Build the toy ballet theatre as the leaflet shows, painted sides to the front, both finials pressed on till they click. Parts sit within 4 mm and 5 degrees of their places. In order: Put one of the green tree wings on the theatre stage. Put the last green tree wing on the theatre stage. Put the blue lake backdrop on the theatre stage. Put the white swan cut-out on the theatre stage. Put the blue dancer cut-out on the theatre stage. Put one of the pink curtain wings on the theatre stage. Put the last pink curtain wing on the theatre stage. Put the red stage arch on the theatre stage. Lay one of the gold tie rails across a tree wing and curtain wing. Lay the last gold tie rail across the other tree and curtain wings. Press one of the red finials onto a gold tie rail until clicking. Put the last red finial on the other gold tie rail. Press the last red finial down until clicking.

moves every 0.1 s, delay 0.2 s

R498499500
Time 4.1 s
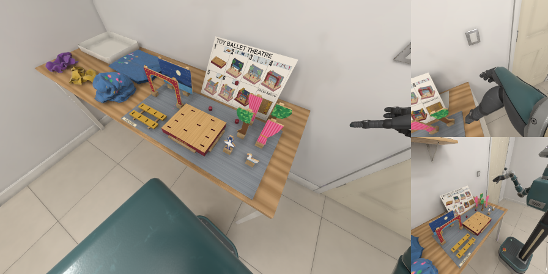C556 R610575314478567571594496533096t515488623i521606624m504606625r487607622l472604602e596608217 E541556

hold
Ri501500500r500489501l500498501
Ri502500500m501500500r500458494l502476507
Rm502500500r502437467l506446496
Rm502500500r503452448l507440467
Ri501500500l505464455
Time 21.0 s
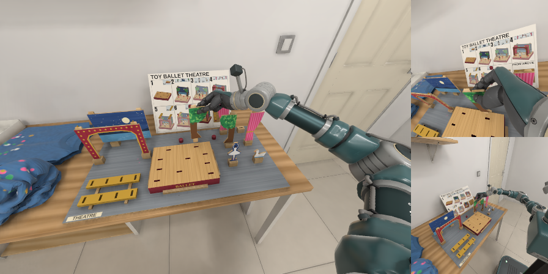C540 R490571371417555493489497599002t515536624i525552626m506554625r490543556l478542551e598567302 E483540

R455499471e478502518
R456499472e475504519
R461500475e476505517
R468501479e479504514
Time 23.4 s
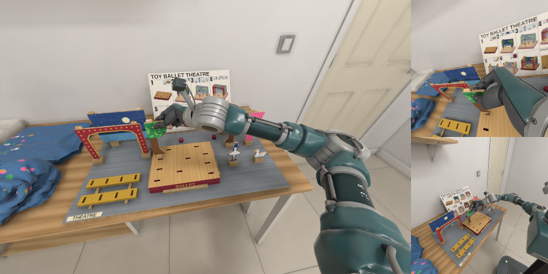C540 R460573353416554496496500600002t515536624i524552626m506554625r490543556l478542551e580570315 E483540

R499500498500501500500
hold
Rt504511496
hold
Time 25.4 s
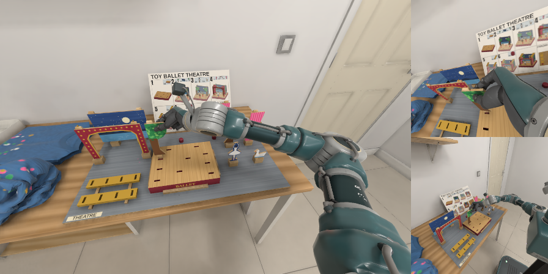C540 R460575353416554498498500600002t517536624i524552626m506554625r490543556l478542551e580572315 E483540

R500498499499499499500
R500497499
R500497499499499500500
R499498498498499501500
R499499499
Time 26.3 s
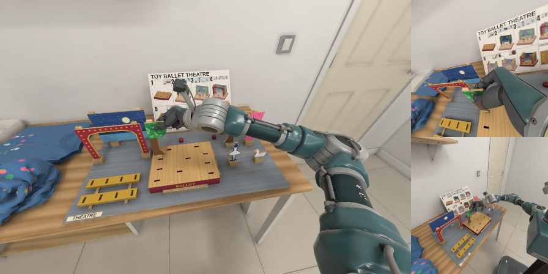C540 R461574353416553495496503600002t516536624i524552626m506554625r490543556l478542551e580571315 E483540

hold
R499500498500501499500
R499502498
R499503498i499494498
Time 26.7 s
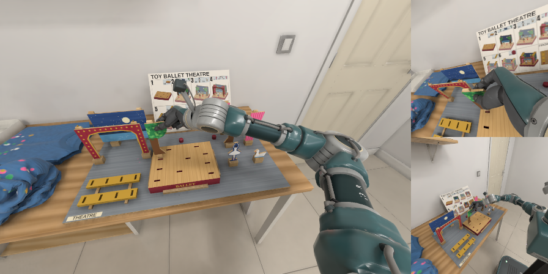C540 R461575353416554495496503600002t515536624i523551626m506554625r490543556l478542551e580571315 E483540

R500505499
R500505499
R499507499
R499499499
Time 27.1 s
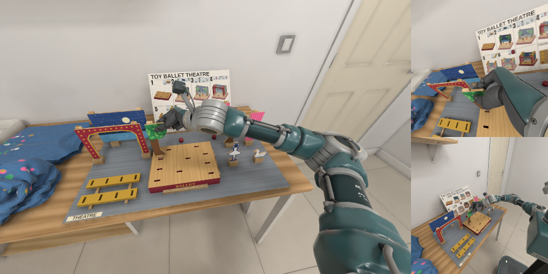C540 R461576353416554496497503600002t515536624i524551626m506554625r490543556l478542551e580571315 E483540

hold
hold
hold
Rt502510497i498493497m500495497
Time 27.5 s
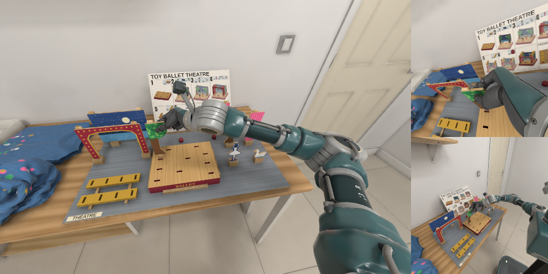C540 R461576353416554495497504600002t514537624i524551626m506555626r490543556l478542551e580571315 E483540

hold
R499499499
R499498499499501500500
R498497498
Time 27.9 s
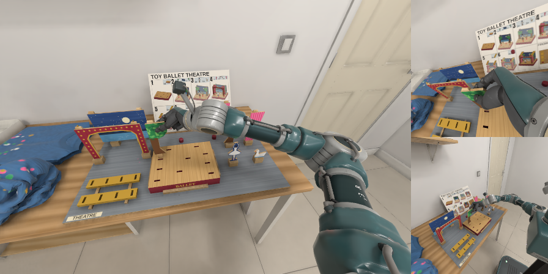C540 R461576353416554495497504600002t514536624i524551626m506555625r490543556l478542551e580571315 E483540

R498498498498502500500
R499500498498502500500t503510497
R499501498498502500500
hold
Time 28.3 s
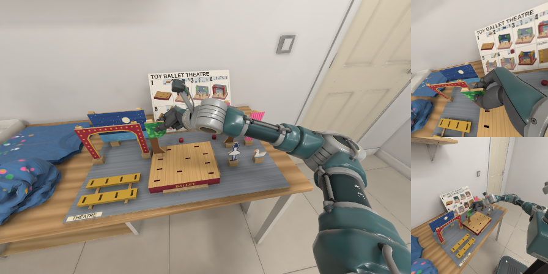C540 R460575353416554496499506600002t514536624i524551626m506555625r490543556l478542551e579571315 E483540

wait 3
R499499499
hold
Rt504511497
hold
hold
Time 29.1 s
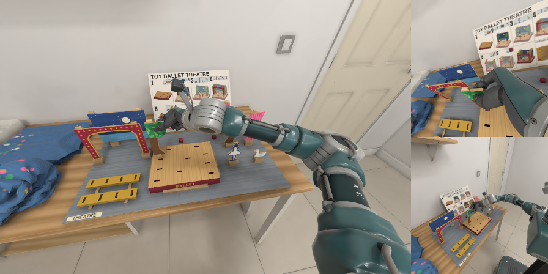C540 R460575353416554496500507600002t514536624i524551626m506554625r490543556l478542551e579571316 E483540

hold
R499500499499499499500
hold
R499500499499498500500
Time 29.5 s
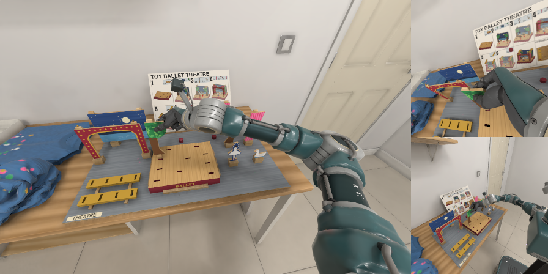C540 R460575352416554496500508600002t515536624i525552626m506554625r490543556l478542551e579571316 E483540

R499501499
R500503499
R499505499500500499500
R499505499
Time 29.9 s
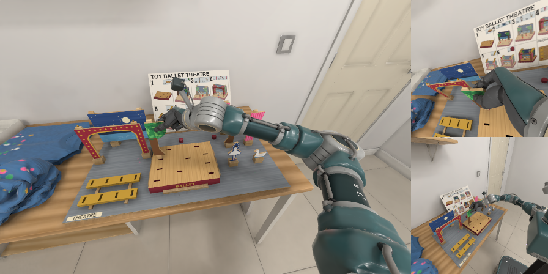C540 R460576353416554494498509600002t515536624i525552626m506554625r490543556l478542551e579571316 E483540

R499505499
R500505498
R499505498
R499505499
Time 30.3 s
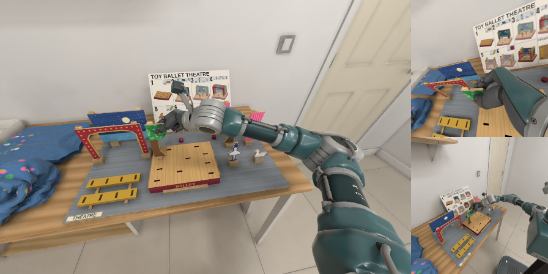C540 R460578353417555493498509600002t515536624i525552626m506554625r490543556l478542551e579572315 E483540

R499505499t504511497i497492497
R500505499
R500505498
R499506498
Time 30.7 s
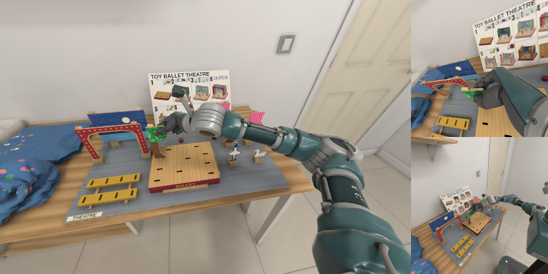C540 R460581353417555493498509600002t515536624i524552626m506554625r490543556l478542551e579573315 E483540

R499505499
hold
hold
hold
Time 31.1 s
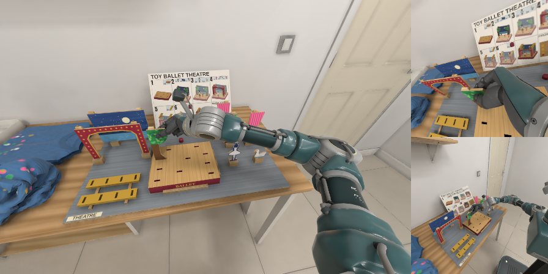C540 R460583353417555493498509600002t515536624i524552626m506554625r490543556l478542551e580574315 E483540

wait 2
Rt502506498i499495498m500497499
Rt500501500i500499500m500499500
Rt500499500i500501500m500501500
Rt500499500i499502500m500502500
Rt500498500i500503500m500502500
Rt500498500i501507501m500503500
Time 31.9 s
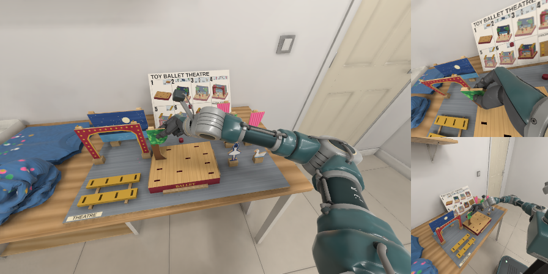C540 R460583353417555493498509600005t515534625i523551626m507556625r490543556l478542551e580574315 E483540

Rt500497500i501511500m500504500r500499502l500499501
Ri500510499r500498506l501498505
Rt500500499r500499505l500498504
Rt500502500i500502500r500499503l501498505
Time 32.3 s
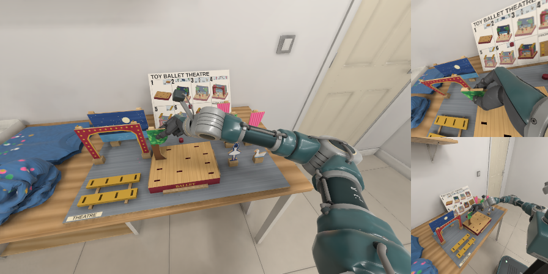C540 R460583353417555493498509600012t515531625i524557627m507559625r490542557l478541551e580574315 E483540

R499495498r500500502l501499504
R499487498i500499500r500500502l501500504
R504479501r500500502l500500502
R513475505501499498500r500500502l500500501e511482497
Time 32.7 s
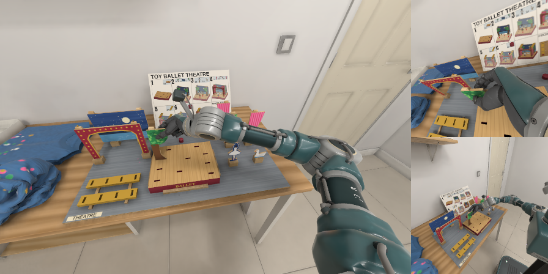C540 R460581352417555493498509600013t515532625i523561626m507560625r490541562l479539558e579573315 E483540

R525476510502499497500r500500502
R537482514503498496500
R544488517503498495500t500496500i500505500m500505500r500499501
R547493519503498494500t500494500i500507500m500507500r500499501
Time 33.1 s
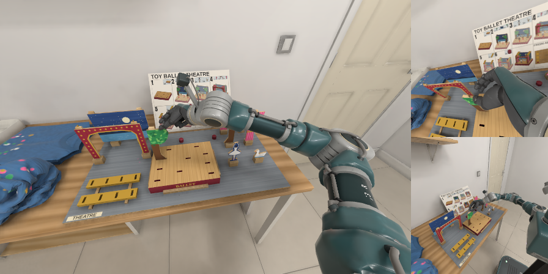C540 R468572356418557494497507600013t515533625i523560625m507560625r490541565l479539559e586567312 E483540

R547495518503498494500
R547497518503498494500
R547498519504498494500e521493480
R547498519504498494500
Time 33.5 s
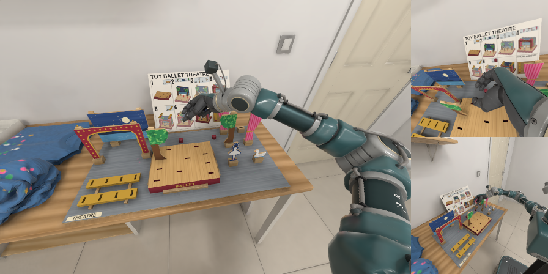C540 R491569365424565494494503600025t515527625i523567625m507567625r490540566l479539559e597564303 E483540

R547499518503498493500
R546500518503498493500
R543499517503498494500
R537500514503498495500
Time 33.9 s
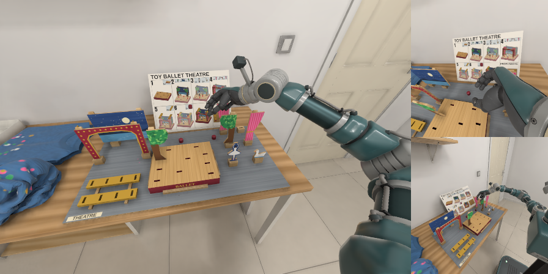C540 R512570374431572495491498600026t515527625i523567625m507567625r490540566l479539559e603562296 E483540

R529501511503498496500
R519502507
R510502503
R503501501500500499500
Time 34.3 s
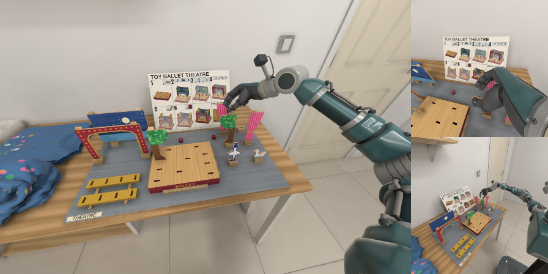C540 R524570379435576496489496599026t515527625i523567625m507567625r490540566l479539559e606562293 E483540

R500500499
hold
hold
hold
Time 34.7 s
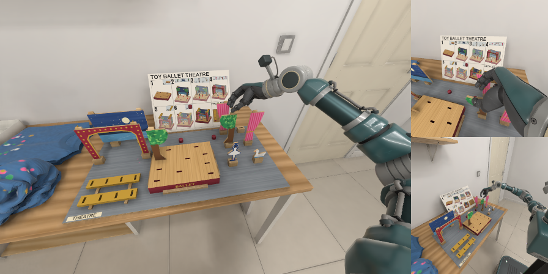C540 R526571380436576496489496599026t515527625i523567625m507567625r490540566l479539559e606563293 E483540

R499506499
R499514499
R499520499
R500522499t500505500i500497500m500497500
R499518499t500506500i500495500m500495500
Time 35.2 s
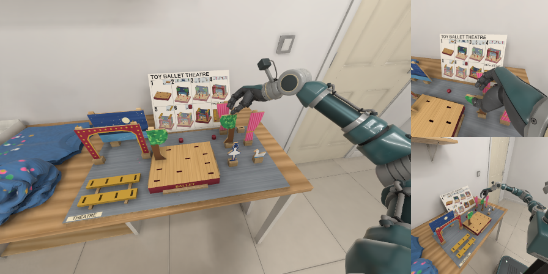C540 R526575380436576496489496599026t515527625i523567625m507567625r490540566l479539559e606564292 E483540

R499511499i500495500m500495500
R499504498t501503499i500498499m500498499
Rt501508498i500497499m499497499r500500499l500500499
Rt500499500i500499500m500499500r500500501l500500501
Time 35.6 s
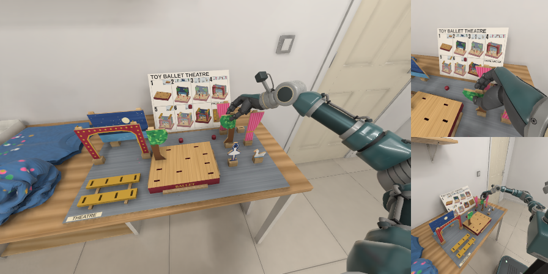C540 R526582380436577496489496599014t515533624i523562625m507562625r490540566l479539559e607565291 E483540

R499499499t500500501m500498501l500500501
Rt500502501i500497501m500496501r500500501
Rt500504500i500496500m500495500
Rt500505500i500495500m500494500
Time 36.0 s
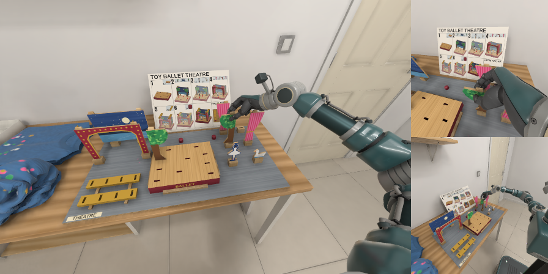C540 R526582380436577496489496599011t515534625i523561625m506560626r490540567l478539560e607565291 E483540

Rt500505500i500494500m500494500
Rt499500500i500495500m500499500
Rt500504499i500499500m500497499
Rt500510497i499498499m500496498r500500499l501500499
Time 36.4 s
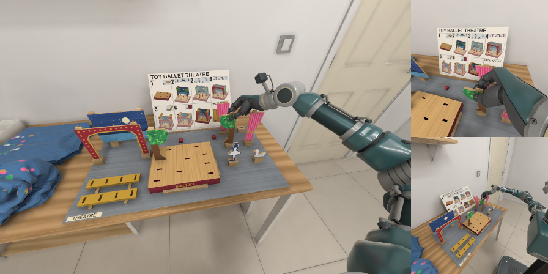C540 R526582380436576496489496599003t515537625i524555626m507555627r490540567l478539560e607565291 E483540

Rt501514496i499496498m499494497r500500497l501500497
Rt501515495i499494497m499493496
Rr500500497l501500497
Rr500500497l501500497
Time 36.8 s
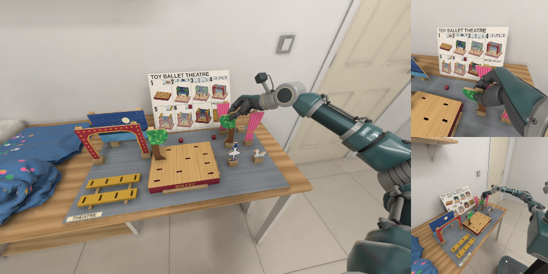C540 R526582380436577496489496599002t515539625i524555626m506555626r490540565l479539558e607565291 E483540

Rt501513495r500500497
Rr500500497l500500498
hold
R499498499r500501497l500500498
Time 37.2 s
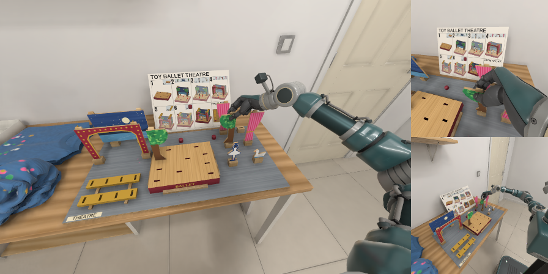C540 R526582380436577496489496599001t515539625i524555625m506555626r491540560l479539554e607565291 E483540

R499491499
R499483499
R499479498r499501498l500501499
R496479496
R488481490e500493501
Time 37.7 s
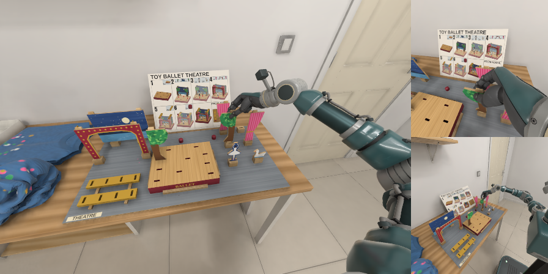C540 R526578380436576496489496599001t515539625i524555625m506555626r491541558l479539552e606564292 E483540

R479484483r500502499l500501499
R470487476
R463489471
R461492470
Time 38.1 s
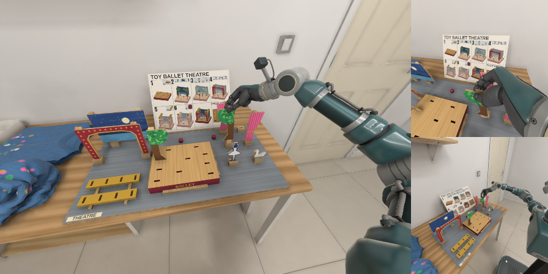C540 R520570375436577496489496599001t515539625i524555625m506555626r490542556l478541551e606562293 E483540

R462495471
R468500475
R475505479
R485509487500500500500
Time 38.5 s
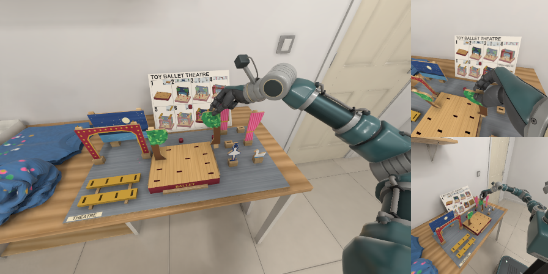C540 R503568362436577496489495599001t515539625i524555625m506555626r490543556l478541551e603562297 E483540

R492510493
R497506497
hold
hold
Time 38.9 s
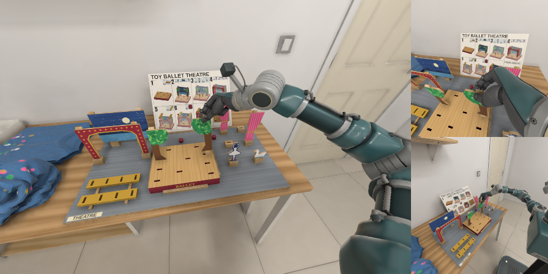C540 R499571359436576496489496599001t515539625i524555625m506555626r490543556l478541551e602563298 E483540

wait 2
R499499498502500501500
R500499498503499502500
R500498498503499502500
R500498498502499502500
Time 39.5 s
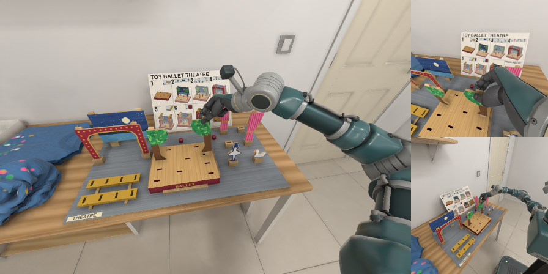C540 R499571359435576497489494599001t515539625i524555625m506555626r490543556l478541551e603563297 E483540

R499498498502498503500
R499498498502498502500
R499498498502499501500t502513496l500501500
R499499499
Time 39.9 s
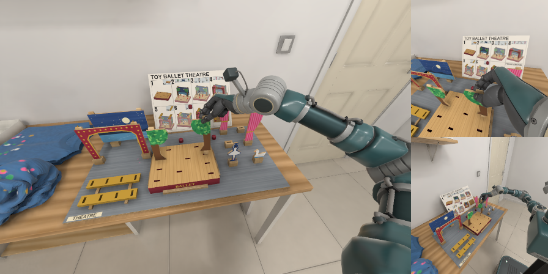C540 R499571359432574498487490599001t515539625i524555625m506555626r490543556l478541551e604563296 E483540

hold
hold
hold
hold
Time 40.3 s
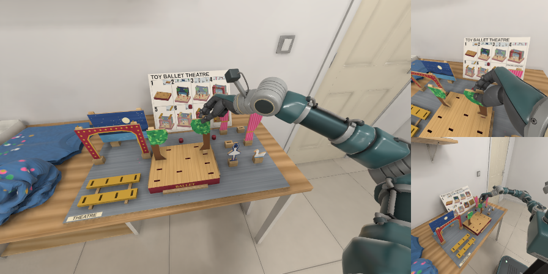C540 R499571359432573499486489598001t515539625i524555625m506555626r490543556l478542551e604563295 E483540

R500500498500501501500
R500502498
R500503499
R499504499
R499505499
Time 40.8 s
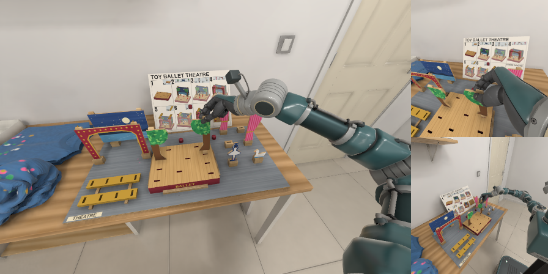C540 R499571359431573499487489599001t515539625i524555625m506555626r490543556l478542551e604564295 E483540

R499505498
R499505498
R499505499
R499504499
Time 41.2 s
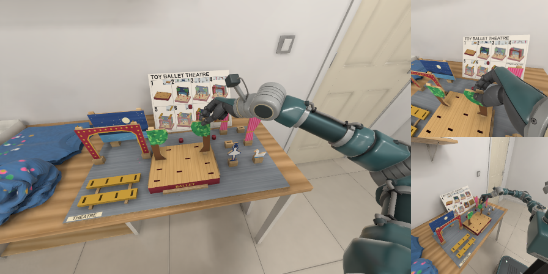C540 R499574358431573499487489599001t515539625i524555625m506555626r490543556l478542551e605564295 E483540

R499504499
R499505498
R499505498
R500504499
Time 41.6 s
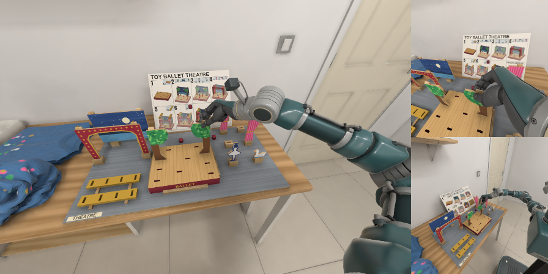C540 R499576358431573499487489599001t515539625i524555625m506555626r490543556l478542551e605565294 E483540

R499503499
hold
R499500498
Ri498493497m500494497
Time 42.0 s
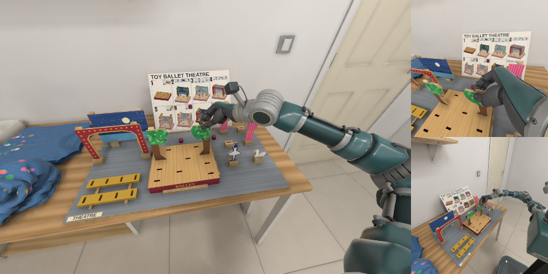C540 R499578359431573499487489599001t515539625i524556625m506555626r490543556l478542551e605565294 E483540

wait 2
Rt501507498i499496499m499497499
Rt499500500i501500500m499500500
Rt500499500i500501500m500501500
Rt500498500i500502500m500502500
Rt500498500i500502500m500502500
Rt500498500i500503500m500503500
Rt500496500i500504500m500504500r500499504l500499503
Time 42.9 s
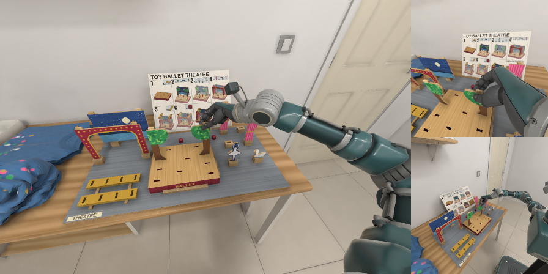C540 R499578359431573499487489599006t515537625i524558625m507557626r490543556l478542551e605565294 E483540

Ri500502500m500503499
Rt500498499r500498507l501498505
Rl500500503
R499495499r500501503l500500503
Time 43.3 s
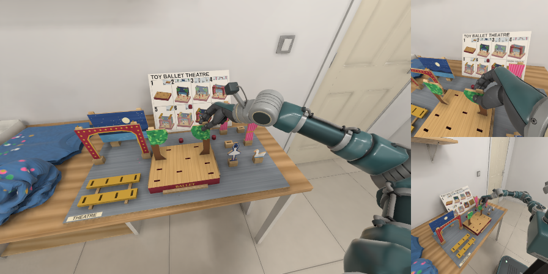C540 R499578358431573499487489599013t515533625i524561625m507561625r490542560l478541554e605565294 E483540

R499488499r500500502l500500502
R495484500e495494506
R487486502500500499500e491494512
R475489506500500498500r500499501l501500501
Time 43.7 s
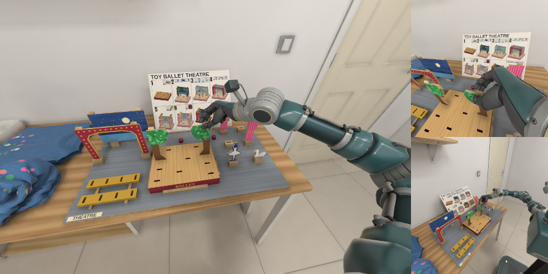C540 R499574359431573499487489599013t515533624i524561625m507561625r490541564l478540558e604564295 E483540

R461492510500500496500
R452494513500500496500t500494500i500506500m500506500r500500501l500499501
R448496513500501496500t500493500l500499501
R448497513500501496500
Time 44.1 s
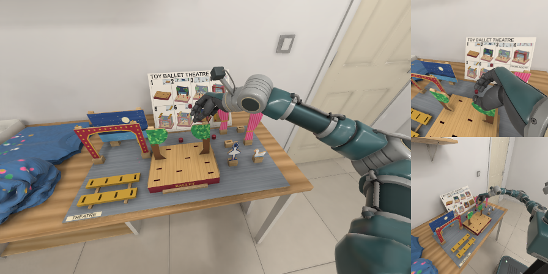C540 R484570363435576499486490599016t515532624i524562625m507563625r490540566l479540559e591562308 E483540

R448497513500501495500
R448498514500501495500e449490525
R448499514500501496500
R448498514500501496500
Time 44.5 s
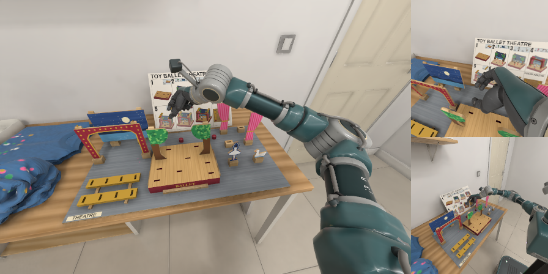C540 R464569369439579498487492599026t515526624i524567625m507567625r490540566l478539559e569560321 E483540

R448498514500501496500
R448498513501501496500
R448499513501500496500
R448498514500500496500e439486499
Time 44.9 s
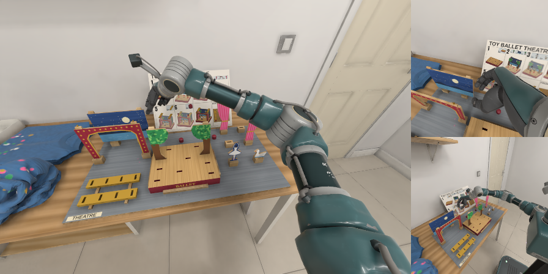C540 R443569375444583498487494599026t515526624i524567625m507567625r490540566l478539559e545556327 E483540

R448498514500501496500
R452499513501501496500
R459501511501501497500
R469501509501501498500
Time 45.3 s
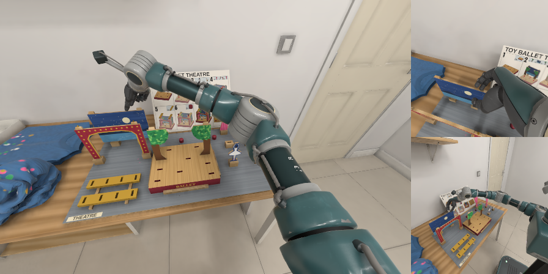C540 R418569382451587498487495599026t515526624i524567625m507567625r490540566l478539559e519551324 E483540

R480502506
R489502503e481495492
R496500501500500500500
hold
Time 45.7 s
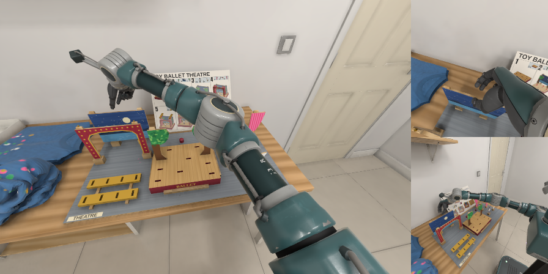C540 R409570385453588499487495599026t515526624i524567625m507567625r490540566l478539559e505549319 E483540

hold
hold
hold
hold
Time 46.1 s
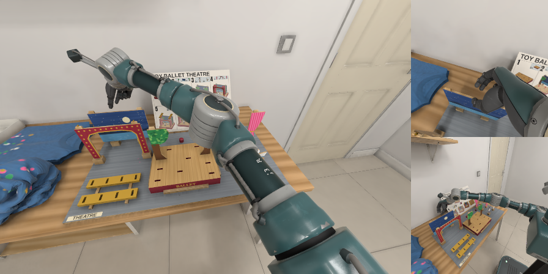C540 R408570386453588498487495599026t515526624i524567625m507567625r490540566l478539559e504548319 E483540

hold
R501500498
hold
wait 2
R500506497
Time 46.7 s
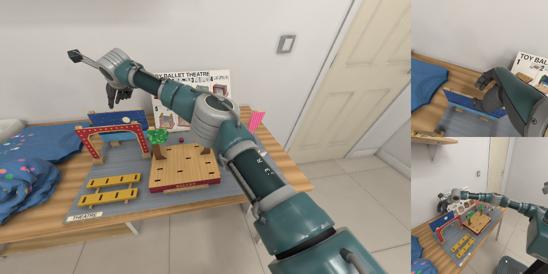C540 R409570386453588498487495599026t515526624i524567625m507567625r490540566l478539559e505548319 E483540

R501514497e503502503
R501521498e505505503
R501521499501501500500t500502500i500497500m500498500
R500519498t500504500i500495500m500495500
